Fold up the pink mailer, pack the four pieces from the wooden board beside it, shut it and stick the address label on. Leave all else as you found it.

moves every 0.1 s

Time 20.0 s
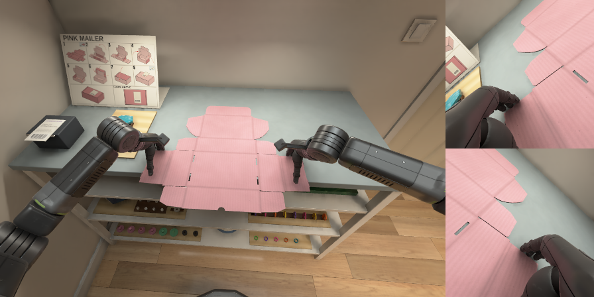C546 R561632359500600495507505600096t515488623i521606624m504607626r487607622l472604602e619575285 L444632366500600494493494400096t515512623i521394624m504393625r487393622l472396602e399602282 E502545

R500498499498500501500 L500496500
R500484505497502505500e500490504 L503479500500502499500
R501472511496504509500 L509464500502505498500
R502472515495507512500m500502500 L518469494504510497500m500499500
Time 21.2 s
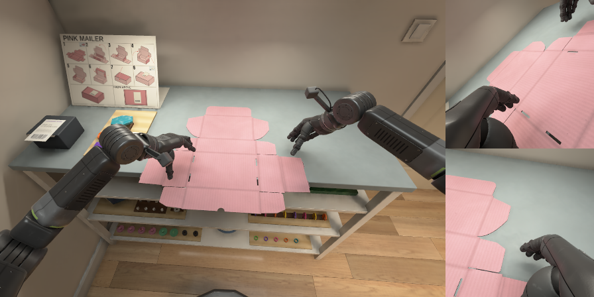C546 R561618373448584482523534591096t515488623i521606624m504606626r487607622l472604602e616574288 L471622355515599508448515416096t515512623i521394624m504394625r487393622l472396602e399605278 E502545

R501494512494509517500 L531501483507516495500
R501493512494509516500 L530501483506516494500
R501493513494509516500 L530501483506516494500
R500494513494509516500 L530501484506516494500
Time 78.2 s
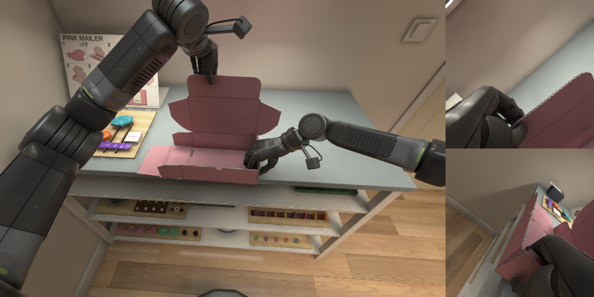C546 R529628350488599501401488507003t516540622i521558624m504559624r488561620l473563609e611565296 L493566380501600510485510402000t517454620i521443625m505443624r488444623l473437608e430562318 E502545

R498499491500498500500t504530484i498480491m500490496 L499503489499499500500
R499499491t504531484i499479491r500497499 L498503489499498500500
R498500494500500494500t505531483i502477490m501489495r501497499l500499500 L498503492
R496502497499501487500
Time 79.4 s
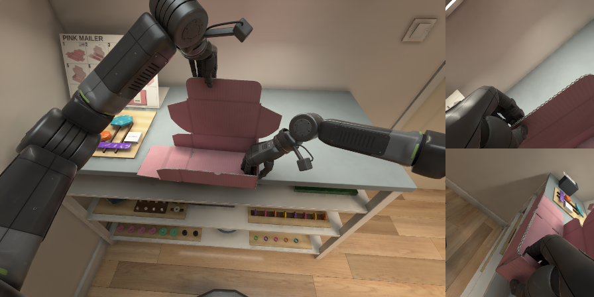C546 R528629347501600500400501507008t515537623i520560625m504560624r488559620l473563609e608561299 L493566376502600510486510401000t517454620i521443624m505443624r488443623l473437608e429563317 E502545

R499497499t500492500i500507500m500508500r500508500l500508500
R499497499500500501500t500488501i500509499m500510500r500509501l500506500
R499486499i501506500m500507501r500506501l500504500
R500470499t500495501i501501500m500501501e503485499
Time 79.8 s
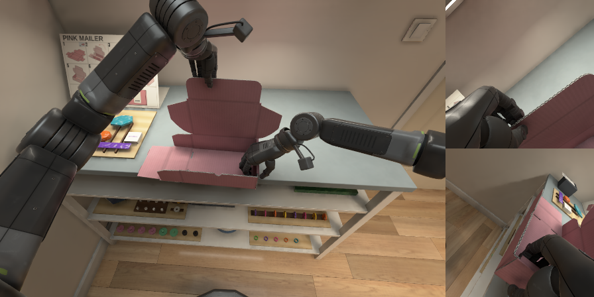C546 R528627346500600500400500507026t515527624i521568625m504569625r488568621l473569609e609561298 L493566376502600510486510401000t517454620i521443624m505443624r488443623l473437608e429563317 E502545

R499457500e505477498
R499455499e503477499
R499469499
R499485500
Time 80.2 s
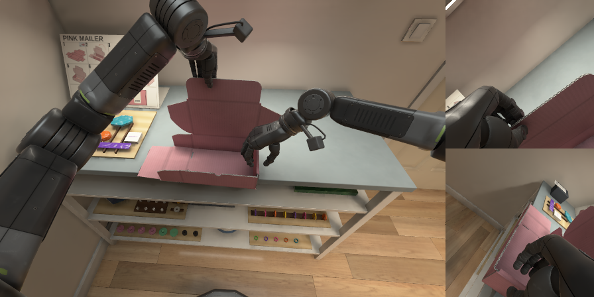C546 R528611347500600500400500507026t515526624i521567625m504568625r488568621l473569609e610552298 L493566376502600510486510401000t517454620i521443624m505443624r488443623l473437608e429563318 E502545

hold
Li498524487r501506498
R499499499
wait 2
R500500499
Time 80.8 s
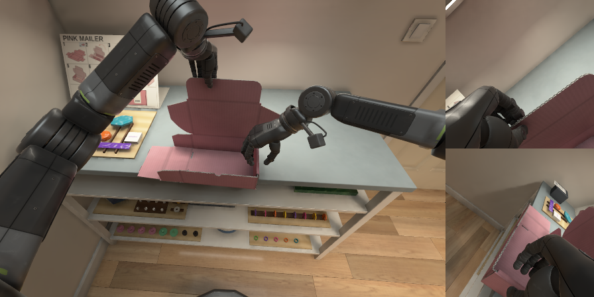C546 R528610347500600500400500507026t515526624i521567625m504567625r488568621l473569609e610552298 L493566376502600510486510401000t517454620i522443624m505443624r488443623l473437608e429563317 E502545

hold
hold
hold
R509500513500505500500
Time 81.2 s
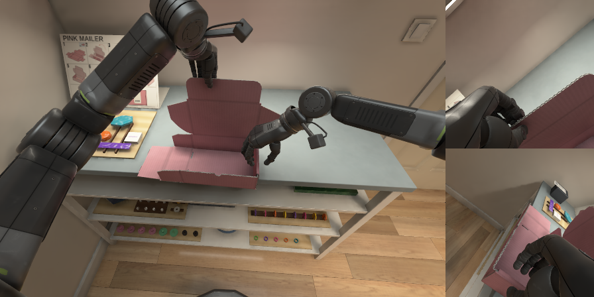C546 R528610347500600500400500507026t515526624i521567625m504567625r488568621l473569609e610552298 L493566376502600510486510401000t517454620i522443624m505443624r488443623l473437608e429563317 E502545

R518502524500510500500
R515505520500508500500
R505507507
R499508500
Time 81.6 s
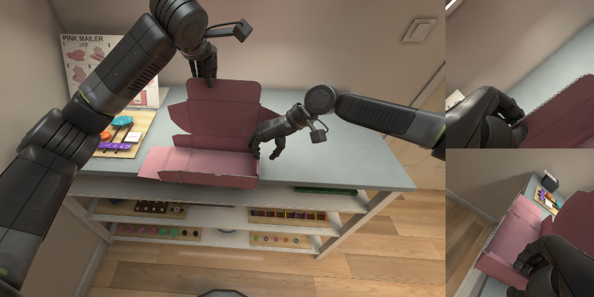C546 R534613354499600499401499516026t515526624i521567625m504567625r488568621l473569609e611554297 L493566376502600510486510401000t517454620i522443624m505443624r488443623l473437608e429563317 E502545

R498508499
hold
R500506499i500503501
R501499499i500504502
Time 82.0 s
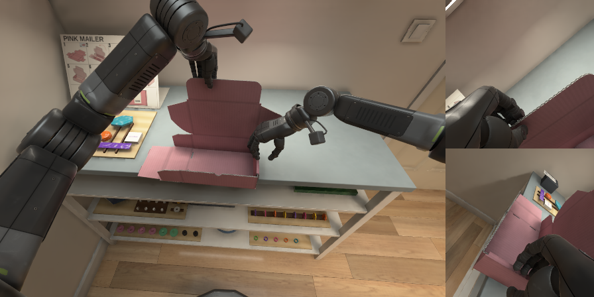C546 R533613354498600500401498516024t515526624i521565624m504566625r488568621l473569609e610555298 L493566376502600510486510401000t517454620i522443624m505443624r488443623l473437608e429563318 E502545

R501491499m500502501
R500490499i499504502e501491499
Ri500501500
Ri500499500
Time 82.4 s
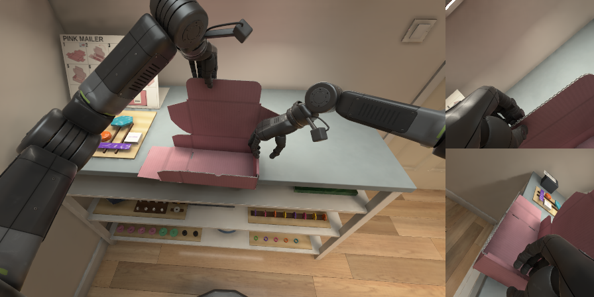C546 R534611354499600500401500516027t515526624i521569626m504568626r488568621l473569609e611553297 L493566376502600510486510401000t517454620i522443624m505443624r488443623l473437608e429563317 E502545

Ri500498499
hold
R499502500
R499507500
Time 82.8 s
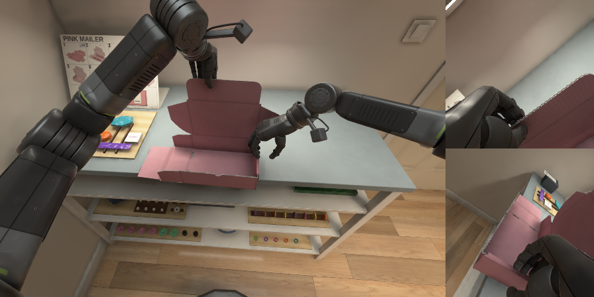C546 R534612354500600500401500516026t515526624i521567625m504568626r488568621l473569609e611553298 L493567376502600510486510401000t517454620i522443624m505443624r488443623l473437608e429563317 E502545

R499510500
R499509500
R499509499
R500511499500500499500i500502501
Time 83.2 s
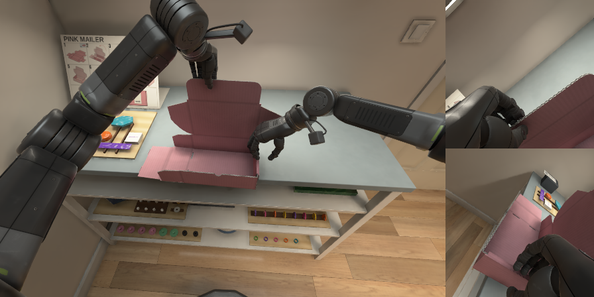C546 R533613355498600500401498516024t515526624i521565624m504566625r488568621l473569609e610554299 L493567377502600510486510401000t517454620i522443624m505443624r488443623l473437608e429563318 E502545

R501512499i500503501
R501512499i500504502
Ri500505502
Ri500506502m499503501 Lt503471482i498525487
Ri500507502
Ri500508502m499504501
Ri500509503
R501510499t500498500i500512503m500507501r499502500l499503500
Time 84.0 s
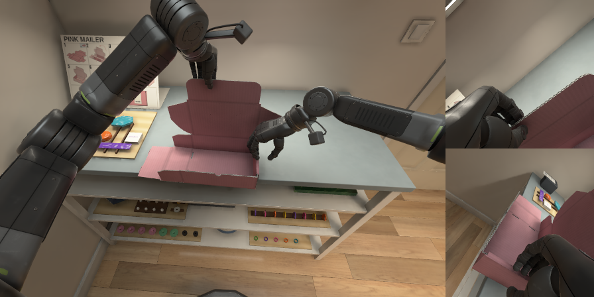C546 R533613355498600500401498516024t515526624i521564624m504566625r488568621l473569609e610555299 L493567377502600510486510401000t517454620i520443624m505443624r488443623l473437608e429563318 E502545

R501500498500503498500i500513503m500508502
R500490497501506499500t500497500i500515502m500508501r500503500l500504500
R498488496502511500500t500497500i501516501m500508500r500503500l500504500
R497491494504516501500i500502499m500501499l500502500e510486491
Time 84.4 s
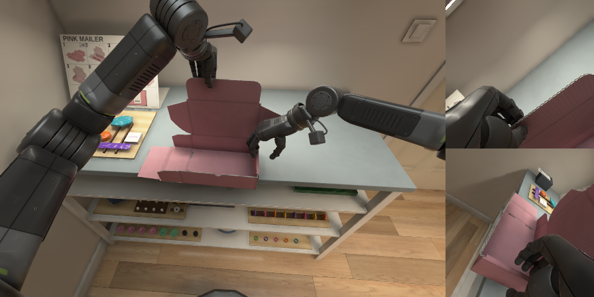C546 R533611354498600502403498524039t515523624i521579627m504575626r488571622l473574609e612553296 L493566376502600510486510401000t517454620i520443624m505443624r488443623l473437608e429563317 E502545

R497496492504518502500t500496501m501500500r500504500l500504500e512488489
R497498492504519503500t500495500i500497499m500501500r500505500l500505500e511489489
R497500493504519504500t500495500m500502500r500505500e508489491
R496499493505519504500t500497500m500501500r500502500e508491491
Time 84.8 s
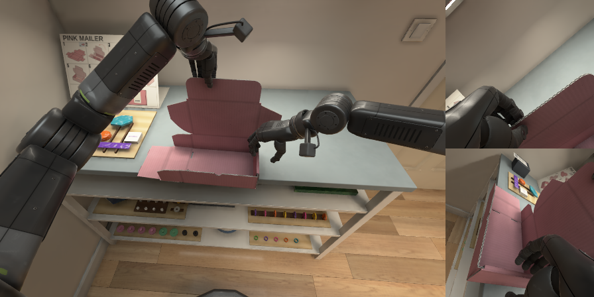C546 R532610351496600508413492549043t515518624i521576625m504577625r487577622l473579609e617547292 L493566376502600510486510401000t517454620i520443624m505443624r488443623l473437608e429563318 E502545

R496500492504518503500t500496500i500503500m500503500r500503500l500503500e505496494
R496500493504518503500m500502500
R496500493504519503500t500496500i500504500m500504500r500505500l500503500
R496501493504519504500t500498500i500502500m500502500r500502500
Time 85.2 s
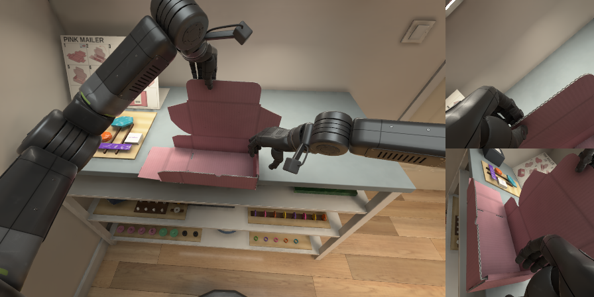C546 R531611349494599515426486566049t515515624i521579625m504579625r487579622l473582609e619549290 L493567376502600510486510401000t517454620i520443624m505443624r488443623l473437608e429563318 E502545

R496499494504519504500t500496500i500504500m500504500r500504500l500504500
R495500495504519503500t500498500i500502500m500502500r500502500l500502500
R494500495504519503500t500496500i500504500m500504500r500504500l500502501
R494501495505519503500e491515509
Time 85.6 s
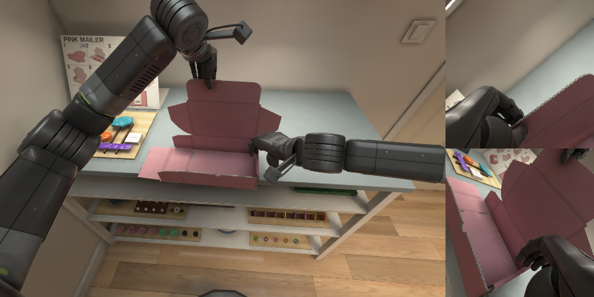C546 R529611347494597522450478584057t514511624i521583625m504583625r487584622l473585609e618557290 L493567376502600510486510401000t517454620i520443624m505443624r488443623l473437608e429563318 E502545

R494501495505519503500l500502500e488512512
R494502495504519503500t501498500i500502500m500502500r500502500l500503500e484513514
R493501495504519503500t501497500i500503500m500503500r500503500l500502500
R493502495504519503500i500502500m500502500r500502500l500502500
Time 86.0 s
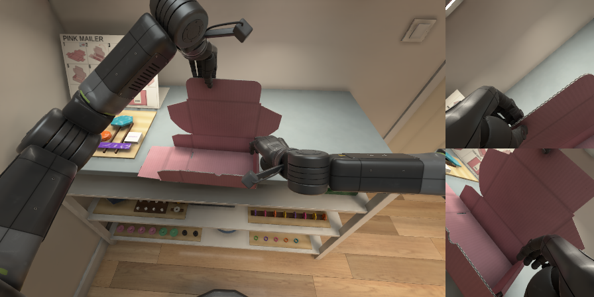C546 R528611345497595530476470592063t515508624i521586625m504586625r487587622l472589609e613562295 L493566376502600510486510401000t517454620i520443624m505443624r488443623l473437608e429563318 E502545

R493502495504519503500t500496500i500503500m500503500r500503500l500503499
R494505495504518503500
R495510496503513502500t500498500
R497515497502508501500
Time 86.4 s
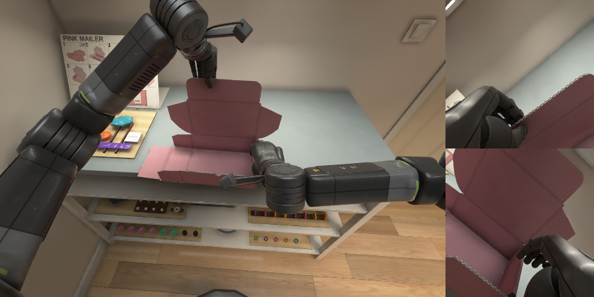C546 R526613344500594535499465594069t515505624i521589625m504589625r487589622l472591608e604569300 L493566376502600510486510401000t517454620i520443624m505443624r488443623l473437608e429563318 E502545

R498514498501504500500
R499510499
R500507500e498501501
R500509500
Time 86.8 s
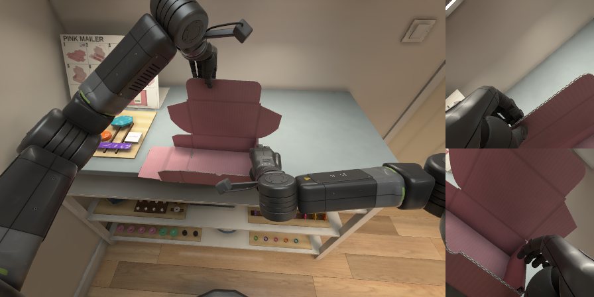C546 R525617344501593537504463593070t515504624i521589625m504590625r487589622l472592608e602572301 L493566376502600510486510401000t517454620i520443624m505443624r489443623l473437608e429563318 E502545

R500509500t500506500i500495500m500494501r500494500l500495501
Rt500511500i500489500m500488501r500489500l500489501
Rt500511500i500489500r500490500l500492500
Rt500504500i500495500m500488501r500495500
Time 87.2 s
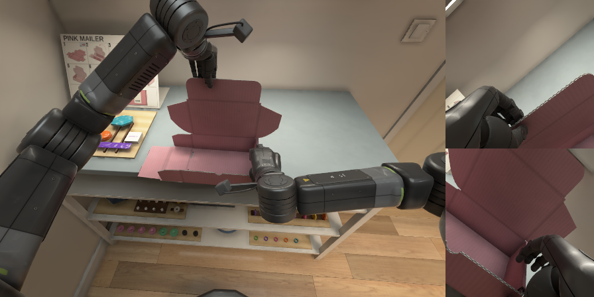C546 R525617344501592539504461592059t515512624i521581625m503589624r487582622l473583610e602572301 L493566376502600510486510401000t517454620i520443624m505443624r489443623l473437608e429563318 E502545

Rt500500499m501499501l500499500
Rt500505500i500499500m501498501
Rt500511499i500496499m501496500
Rt500512499i500495499
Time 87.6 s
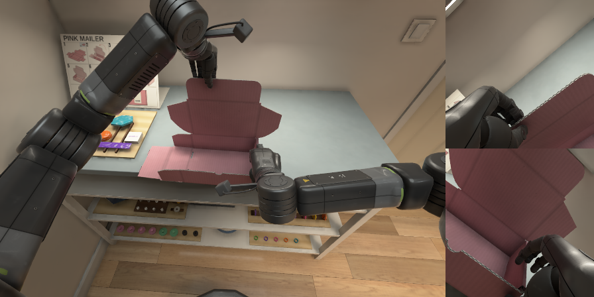C546 R525617344501592539504461592052t515516624i521576625m504591624r487579622l473581609e602572302 L493566376502600510486510401000t517454620i520443624m505443624r489443623l473437608e429563318 E502545

Rt501512499i500494500m500492501
Rt501511499i500495500m500491501r500497500l500497500
Rm500490502r500496500l500496500
Rt500510498i500497499m500489501r500496500l500496500
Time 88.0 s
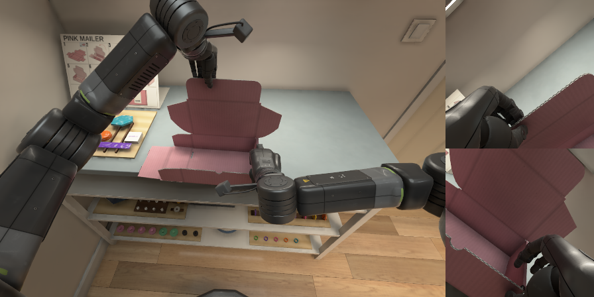C546 R525617344501592539504461592046t515520624i521570625m504591624r487576622l473578609e602572302 L493566376502600510486510401000t517454620i520443624m505443624r489443623l473437608e429563318 E502545

Rt500510498m501488501r500497500l500497500
hold
hold
R500509501t500507499
R499510501t500502500i500504501m500488501r500502500l500502500
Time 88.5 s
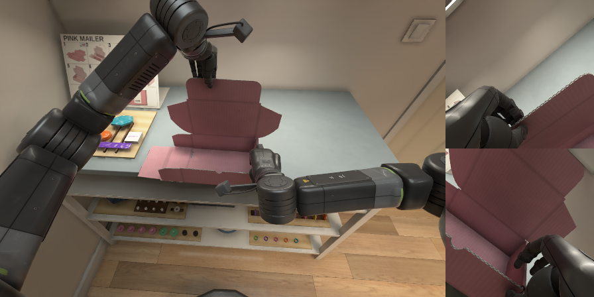C546 R525617344501592539504461592044t515521624i521569624m504591624r487574622l473576609e602572302 L493566376502600510486510401000t517454620i520443624m505443624r489443623l473437608e429563318 E502545

R499512501t500496500i500508501r500505500l500505500
R499514501t500494500i500509501r500505500
R499515500t500495500m501487501
R499516500t500496500m502485501 Lt504471481i500524487m500508496r500505498
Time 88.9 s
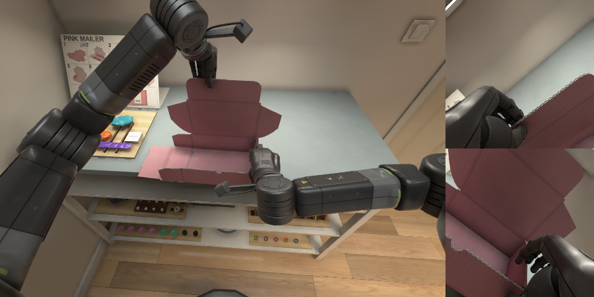C546 R525617345502591541504459591054t515515624i521578625m503589623r487579622l473581609e602573302 L493566377502600510486510401000t517454620i520443624m505443624r488443623l473437608e429563318 E502545

R499516499t500503500i500499500m501497502
R499516499t501509500i500496500
Rt501514499i500493500m501495502
R500515501t501511498i500495499m502494502
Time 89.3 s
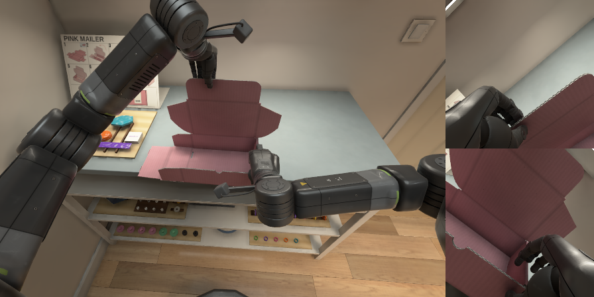C546 R525618345502591541504459591047t515521624i521573625m502593623r487579622l473581609e601573302 L493566377502600510486510401000t516455620i519443624m504443624r488443623l473437608e429563319 E502545

Rt500506499r500498500l500498500
Ri500499500r500497500l500497500
Rt500503500
Rt500502500i500501501
Rt500501500i500502500m502493503
R501513502t500499500
R502513501i500502500
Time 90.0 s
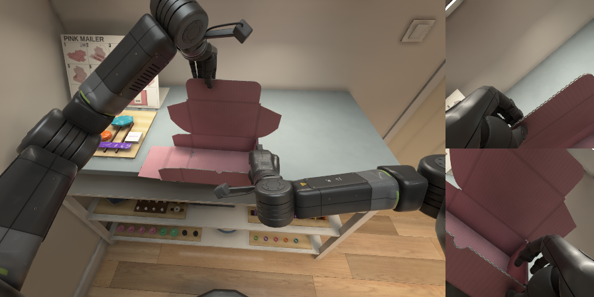C546 R525618344502591541504459591047t515521624i521573625m502593622r487576622l473578609e601574302 L493566377502600510486510401000t516455620i519443624m504443624r488443623l473437608e429563319 E502545

R504513500
R505513499m501494503
Rt500497500i500503500m500493503r500503500l499504500
R503513500t500495500i500505500m499485502
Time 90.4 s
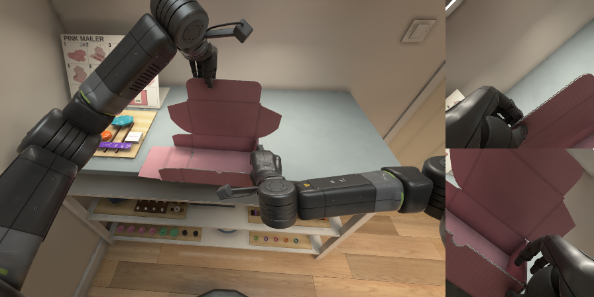C546 R526618344501591541504459591050t515520624i521575625m505594623r487577622l473579609e603573301 L493566376502600510486510401000t517455620i519443624m504443624r488444623l473437608e429563318 E502545

Ri500504500m499482502l500503500
Rt500497500m499481502
R503513500m499479502
Rm499478502
